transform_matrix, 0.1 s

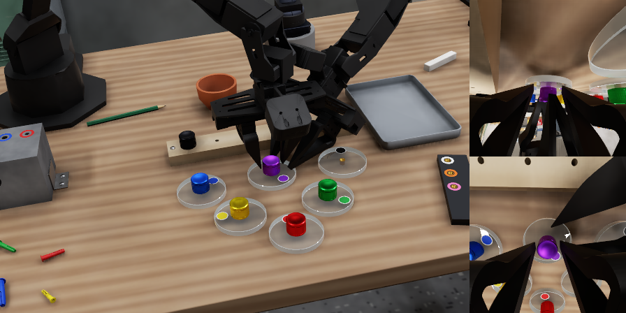R 396 -129 751, 0 0 -100, -8 100 0, 32. L 381 -107 742, 40 -70 -59, 87 49 0, 36. Camera 1090 -263 1258, -81 10 -57, 18 98 -9
right matrix: -0.997 -0.077 0.003 0.396 -0.077 0.997 0.001 -0.129 -0.003 0.001 -1.000 0.751; gripper: 0.032
left matrix: -0.292 0.871 0.396 0.381 0.517 0.492 -0.700 -0.107 -0.804 0.001 -0.594 0.742; gripper: 0.036

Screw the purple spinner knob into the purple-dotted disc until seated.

right matrix: -0.876 -0.483 0.000 0.395 -0.483 0.876 -0.005 -0.130 0.002 -0.004 -1.000 0.751
left matrix: -0.292 0.870 0.397 0.381 0.517 0.493 -0.700 -0.107 -0.804 0.001 -0.594 0.742
